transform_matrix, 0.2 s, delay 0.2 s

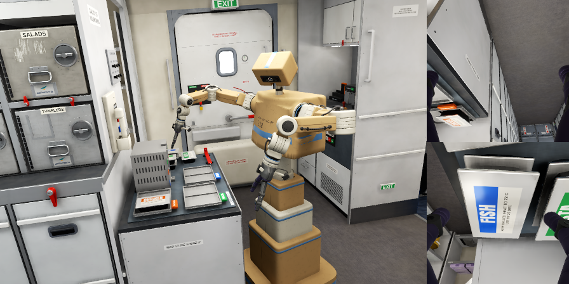R 489 -536 134, 34 -16 -93, 41 91 -1, 102, tips 0 -60 146, 0 59 147. L 445 422 153, 37 -17 -91, 42 91 0, 126, tips 0 75 146, 0 -74 147. Base. Camera 975 1314 713, -37 -88 -30, -91 41 -8
right matrix: -0.846 0.409 0.341 0.489 0.377 0.912 -0.160 -0.536 -0.377 -0.007 -0.926 0.134; gripper: 0.102; thumb: 0.000 -0.060 0.146; index: 0.000 0.059 0.147
left matrix: -0.828 0.420 0.371 0.445 0.384 0.907 -0.170 0.422 -0.408 0.002 -0.913 0.153; gripper: 0.126; thumb: 0.000 0.075 0.146; index: 0.000 -0.074 0.147
base: 0.000 0.000 0.000

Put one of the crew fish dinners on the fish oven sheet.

right matrix: -0.847 0.402 0.348 0.528 0.372 0.916 -0.153 -0.553 -0.380 -0.001 -0.925 0.101; gripper: 0.103; thumb: 0.000 -0.061 0.146
left matrix: -0.829 0.420 0.370 0.446 0.384 0.907 -0.171 0.422 -0.407 0.000 -0.913 0.152
